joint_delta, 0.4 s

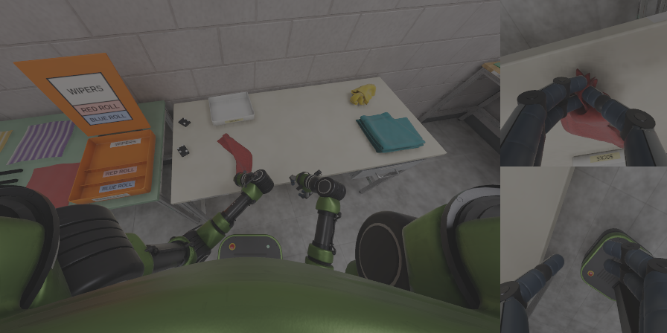R joints 15 -24 129 36 -75 123, 382 -231 882, 14 2 -99, -75 -65 -12, 43, tips 0 -30 145, 12 29 147, -12 29 147. L joints -45 0 99 -51 -109 -59, 438 36 840, 35 6 -93, 13 99 11, 0, tips 0 7 145, 12 -5 147, -12 -6 146. Torso joints 658. Base. Head 0 62. Camera 96 -1 1645, 47 0 -88, 0 -100 0

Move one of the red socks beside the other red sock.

R500500500500500500499t500500500i500499500m500499499 L472496487512477559500t500469479i500526485m500524487 B500500500
